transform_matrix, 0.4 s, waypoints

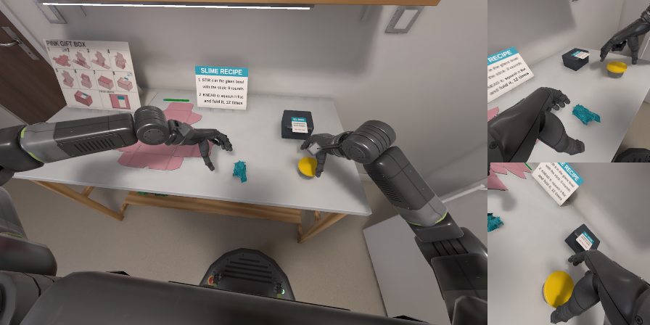R 466 -176 882, 0 0 -100, 97 26 0, 96, tips 15 -12 123, 24 106 124, 6 106 125, -10 40 66, -22 39 60. L 425 132 903, -18 -39 -90, -91 42 0, 80, tips 15 1 125, 21 -94 125, 4 -94 125, -13 -94 122, -28 -94 107. Base. Head 7 50. Camera 105 10 1332, 58 8 -81, 12 -99 -1
right matrix: -0.261 0.965 -0.003 0.466 0.965 0.261 0.000 -0.176 0.001 -0.003 -1.000 0.882; gripper: 0.096; thumb: 0.015 -0.012 0.123; index: 0.024 0.106 0.124; middle: 0.006 0.106 0.125; ring: -0.010 0.040 0.066; little: -0.022 0.039 0.060
left matrix: -0.381 -0.907 -0.181 0.425 -0.820 0.422 -0.387 0.132 0.428 0.001 -0.904 0.903; gripper: 0.080; thumb: 0.015 0.001 0.125; index: 0.021 -0.094 0.125; middle: 0.004 -0.094 0.125; ring: -0.013 -0.094 0.122; little: -0.028 -0.094 0.107
base: 0.000 0.000 0.000
head: 0.123 0.871

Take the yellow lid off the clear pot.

right matrix: -0.261 0.965 -0.003 0.468 0.965 0.261 0.000 -0.181 0.001 -0.003 -1.000 0.851; gripper: 0.085; thumb: 0.015 0.000 0.124; index: 0.024 0.098 0.125; middle: 0.006 0.100 0.125; little: -0.021 0.039 0.060
left matrix: -0.382 -0.906 -0.181 0.425 -0.819 0.423 -0.387 0.132 0.427 0.001 -0.904 0.903; index: 0.021 -0.094 0.126; middle: 0.004 -0.093 0.126; ring: -0.013 -0.095 0.122; little: -0.028 -0.096 0.107
